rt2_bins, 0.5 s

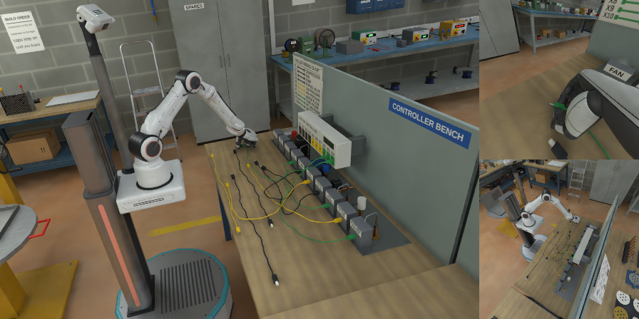R 579 480 -3, -19 39 -90, 89 45 0, 0, tips 25 51 153, 26 81 155, 9 61 103, -14 57 92, -30 56 82. Base. Camera 238 -1368 912, 15 87 -47, 97 -22 -11

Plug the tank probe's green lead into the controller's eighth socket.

0 128 128 129 128 128 128 255 129 131 126 128 125 127 128 128 123 128 129 123 128 129 124 128 128 128
